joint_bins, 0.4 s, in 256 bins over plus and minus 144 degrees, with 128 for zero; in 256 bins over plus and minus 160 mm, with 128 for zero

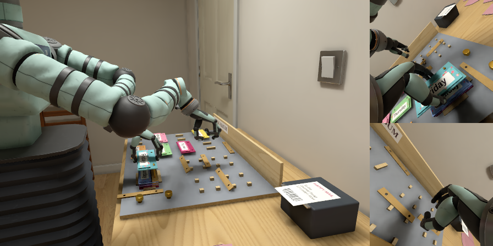R joints 57 29 -53 88 56 -109 102, 567 -121 108, -1 -15 -99, 98 -20 2, 15, tips 14 20 91, 14 59 92, 5 36 62. L joints 75 6 -87 99 67 -110 142, 355 -130 84, -1 -3 -100, -99 10 1, 55, tips 15 -5 104, 18 -73 105, 3 -73 105. Torso joints 292. Base. Camera 271 -861 392, 27 92 -27, 96 -29 -4

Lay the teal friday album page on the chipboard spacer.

128 128 128 128 128 128 128 49 128 128 128 128 128 128 128 128 128 128 128 127 127 127 130 128 127 128 128 128 128 128 128 128 128 128 128 128 128 128
